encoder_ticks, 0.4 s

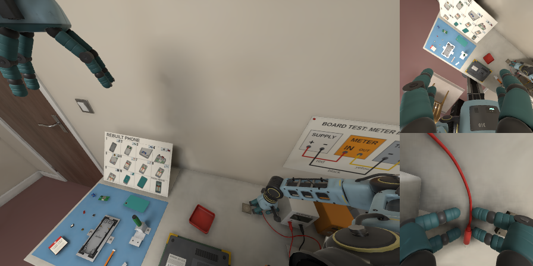R joints 28 80 -77 99 67 -45 -47, 311 -428 812, 0 0 -100, 26 96 0, 16, tips 19 -16 108, 19 16 108, -19 16 108, -19 -16 108. L joints 146 8 -123 46 -36 115 -57, 472 121 1464, 0 0 -100, 0 -100 0, 112, tips 19 66 131, 19 -66 131, -19 -66 131, -19 66 131. Torso joints 829. Base. Camera 134 -30 1543, 75 -27 -61, -34 -94 0
2367,2956,1176,3179,2813,1532,1514,16,19,-16,108,19,16,108,-19,16,108,-19,-16,108,3707,2142,647,2566,1635,3357,1398,112,19,66,131,19,-66,131,-19,-66,131,-19,66,131,829,0,0,2048

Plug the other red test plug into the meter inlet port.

2365,2951,1174,3172,2812,1536,1513,3,19,-9,109,19,9,109,-19,9,109,-19,-9,109,3704,2137,647,2559,1634,3360,1396,112,19,66,131,19,-66,131,-19,-66,131,-19,66,131,829,0,0,2048
